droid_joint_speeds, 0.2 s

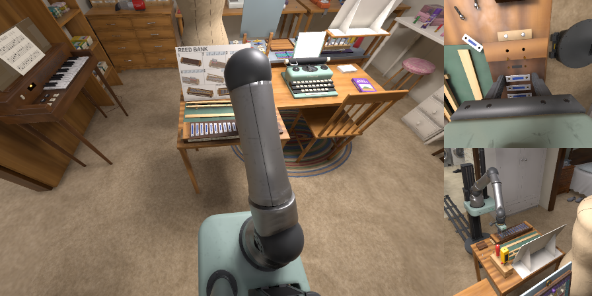R joints -15 42 -25 97 23 46 69, 585 -29 813, 0 -1 -100, -100 -1 0, 59. Torso joints 453. Camera 4 143 1453, 57 -5 -82, -10 -100 0

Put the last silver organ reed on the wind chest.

[0.00, 0.00, 0.00, 0.00, 0.00, 0.00, 0.00, 0.39, 0.000]
